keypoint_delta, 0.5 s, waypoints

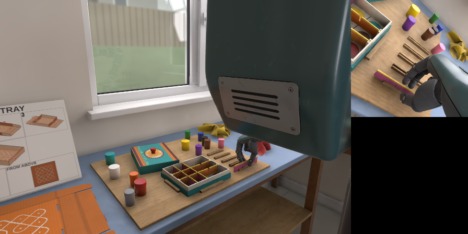R 262 387 780, -1 100 0, -58 -1 81, 14, tips 15 32 125, 24 61 125, 7 61 126, -10 40 66, -21 39 60. Base. Camera 422, 0 26 97, 100 1 0

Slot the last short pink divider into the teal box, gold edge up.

R500500500491499511508500488t500509500i500492500m500491500r500500499l500500500
